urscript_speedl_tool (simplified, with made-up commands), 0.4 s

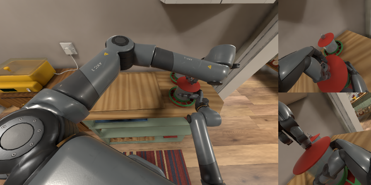R 307 459 415, -58 26 77, 80 0 60, 96, tips 17 -14 121, 29 107 123, 6 101 125, -17 100 122. L 304 368 416, 1 100 -1, 4 -1 -100, 29, tips 17 -24 124, 26 -70 124, 6 -70 124, -13 -40 66. Base. Head 25 49. Camera 1311, 0 76 65, 100 0 0

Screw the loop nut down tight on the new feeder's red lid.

right: speedl(in_tool([0.000, 0.000, 0.000, 0.00, 0.00, 0.00]), a=5)
right: rq_move(24)
right: set_thumb([0.000, 0.000, 0.000])
right: set_index([0.000, 0.000, 0.000])
right: set_middle([0.000, 0.000, 0.000])
right: set_ring([0.000, 0.000, 0.000])
left: speedl(in_tool([-0.001, -0.001, -0.001, 0.01, 0.00, -0.95]), a=5)
left: rq_move(225)
left: set_thumb([0.003, -0.031, -0.010])
left: set_index([-0.002, 0.013, -0.004])
left: set_middle([0.000, 0.013, -0.005])
left: set_ring([0.000, 0.000, -0.004])
set_base([0.000, 0.000, 0.000])
set_head([0.00, 0.00])
